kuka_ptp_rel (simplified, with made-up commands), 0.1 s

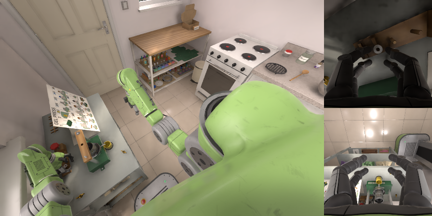R joints -1 2 62 52 111 158 -67, 545 -185 237, 0 0 -100, -100 1 0, 49, tips 18 -33 147, 18 33 147, -18 33 147, -18 -33 147. L joints 17 26 22 34 150 98 -73, 580 348 25, 0 0 -100, 90 -44 0, 30, tips 18 23 147, 18 -22 146, -18 -22 146, -18 23 147. Torso joints 769. Base. Camera 93 -44 847, 47 -36 -81, -61 -79 0

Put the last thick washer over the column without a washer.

R: GRIP(49.4)
L: PTP_REL {A1 0.01, A2 -0.02, A3 0.05, A4 0.01, A5 -0.03, A6 0.07, A7 -0.04}
L: GRIP(28.1)
L: SET_thumb({thumb_x 0.0, thumb_y -3.0, thumb_z 0.0})
L: SET_index({index_x 0.0, index_y 2.2, index_z 0.5})
L: SET_middle({middle_x 0.0, middle_y 2.7, middle_z 0.5})
L: SET_ring({ring_x 0.0, ring_y -3.0, ring_z 0.9})
